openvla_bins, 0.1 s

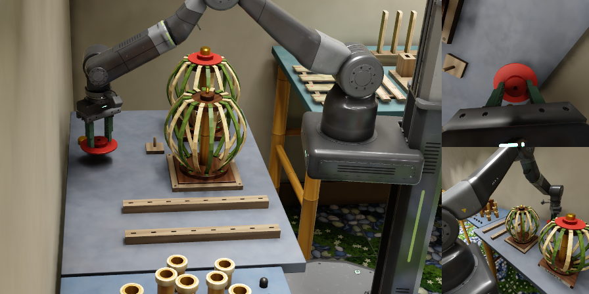R -326 -20 1974, -6 88 46, -71 29 -65, 47. Base. Camera 1742, 5 -88 -46

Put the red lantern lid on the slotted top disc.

141 113 118 128 122 126 85 128 128 128
